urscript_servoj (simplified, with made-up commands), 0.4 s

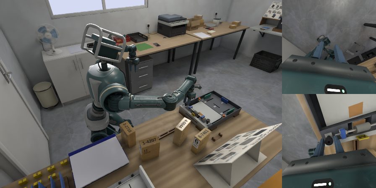R joints 87 21 -87 59 -94 90 -151, 595 -155 868, 0 0 -100, 15 -99 0, 30. L joints 105 83 -87 135 104 -102 -78, 297 314 966, 0 0 -100, 76 -65 0, 35. Torso joints 318. Base. Camera -13 -940 1673, 23 76 -61, 95 -30 -2
right: servoj([1.5145, 0.3690, -1.5181, 1.0294, -1.6352, 1.5743, -2.6293])
right: rq_move(185)
left: servoj([1.8337, 1.4511, -1.5135, 2.3475, 1.8147, -1.7756, -1.3628])
left: rq_move(174)
set_torso([0.318])
set_base([0.000, 0.000, 0.0000])

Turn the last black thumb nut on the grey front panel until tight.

right: servoj([1.5153, 0.3689, -1.5200, 1.0314, -1.6358, 1.5727, -2.7176])
right: rq_move(255)
